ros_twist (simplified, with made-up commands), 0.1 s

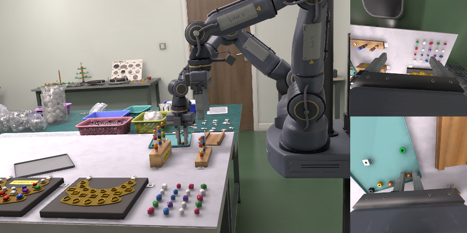R 514 -61 874, -1 0 -100, -99 14 1, 19. L 363 330 1079, 0 0 -100, 0 100 0, 110. Base. Camera 208 1390 1297, 22 -95 -21, -98 -20 -8

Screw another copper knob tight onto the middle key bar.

right_twist: {linear: {x: 0.000, y: 0.000, z: 0.000}, angular: {x: -0.01, y: 0.02, z: -0.01}}
right_gripper: {position: 0.000}
left_twist: {linear: {x: 0.000, y: 0.000, z: 0.000}, angular: {x: 0.00, y: 0.00, z: 0.00}}
left_gripper: {position: 0.110}
cmd_vel: {linear: {x: 0.000, y: 0.000}, angular: {z: 0.00}}
